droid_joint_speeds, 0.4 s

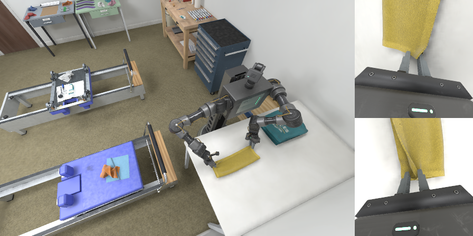R joints 106 90 -128 122 -41 0 -157, 398 -426 829, 34 40 -85, 93 0 38, 20. L joints 105 -23 -121 122 -71 -28 -37, 388 -38 828, 47 -9 -88, -88 0 -47, 20. Torso joints 675. Base. Camera 603 -818 2081, -51 20 -84, 39 92 -2

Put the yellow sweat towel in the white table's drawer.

[0.07, 0.08, 0.11, 0.06, -0.18, 0.04, 0.05, 0.78, 0.08, -0.04, 0.08, 0.11, -0.06, 0.05, 0.15, 0.78, 0.000, 0.000, 0.000, 0.000]
